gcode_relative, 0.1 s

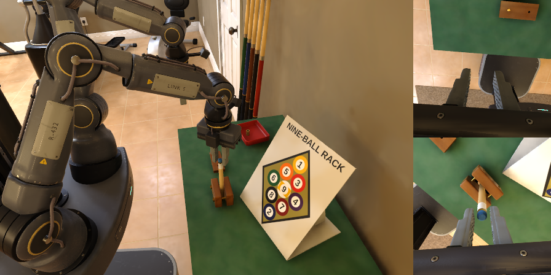R 459 67 165, 0 0 -100, 86 -51 0, 21. L 347 304 234, 0 0 -100, 12 -99 0, 30. Base. Camera 453 -548 732, -3 78 -62, 100 -1 -7

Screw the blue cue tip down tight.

T1 G91 G1 X0.3 Y-0.1 Z-0.1 A0.3 B-0.3 C12.3 S20.9
